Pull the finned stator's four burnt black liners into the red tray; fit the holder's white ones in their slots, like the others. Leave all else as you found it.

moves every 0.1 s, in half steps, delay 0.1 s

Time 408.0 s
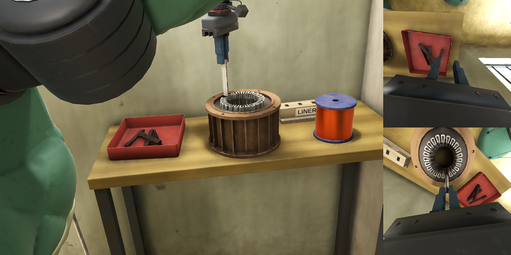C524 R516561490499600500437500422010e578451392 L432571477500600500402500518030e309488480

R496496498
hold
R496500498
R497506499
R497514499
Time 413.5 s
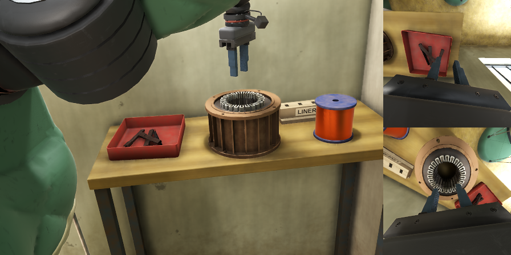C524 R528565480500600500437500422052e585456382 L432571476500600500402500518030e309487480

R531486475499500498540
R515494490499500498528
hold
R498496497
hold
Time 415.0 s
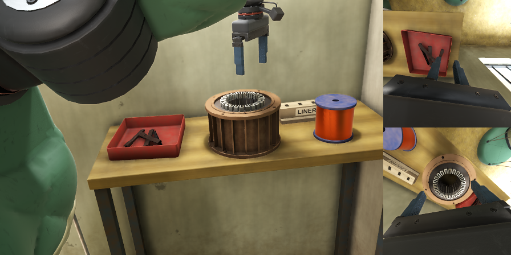C524 R535563475500600500437500422110e590458371 L432571476500600500402500518030e309488480

hold
hold
hold
hold
hold
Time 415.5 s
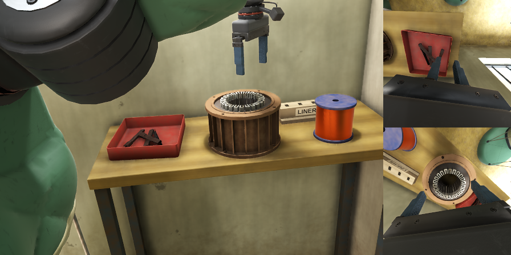C524 R535563475500600500437500422110e590458371 L432571477500600500402500518030e309488480

hold
hold
hold
hold
hold
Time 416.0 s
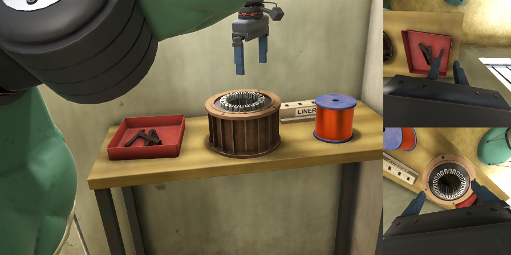C524 R535563475500600500437500422110e590458371 L432571476500600500402500518030e309488480

done
